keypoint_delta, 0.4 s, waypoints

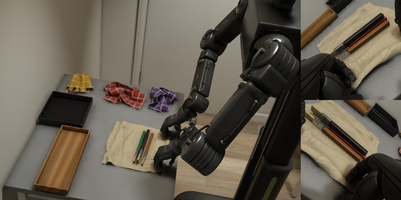R 203 1094 1114, 10 99 -11, -97 12 19, 25, tips 13 21 104, 18 57 105, 3 58 105, -11 58 102, -23 60 92. L 177 1094 973, 13 99 6, 97 -12 -19, 24, tips 13 -21 104, 17 -57 105, 3 -58 105, -11 -58 102, -23 -60 92. Base. Camera 1111, 7 63 77, 99 -11 0

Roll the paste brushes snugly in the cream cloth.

R505501495492502502483498504t500500500i500501500m500499500r500501500l500501500 L507500502483504502491499501t499500500i500500500m500500500r500500500l500500500 B500500500
